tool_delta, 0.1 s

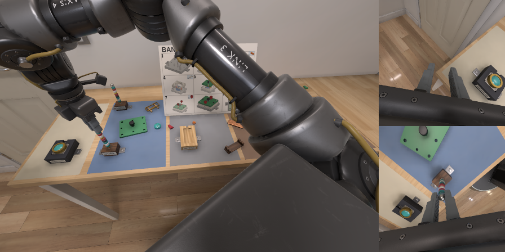R -301 349 303, 1 100 0, 89 -1 -46, 13. L -583 383 155, -52 67 53, 72 0 70, 29. Base. Head -35 48. Camera 490, 0 75 66, 100 0 0

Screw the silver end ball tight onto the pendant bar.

R500500501500500517495 L500500500 B500500500
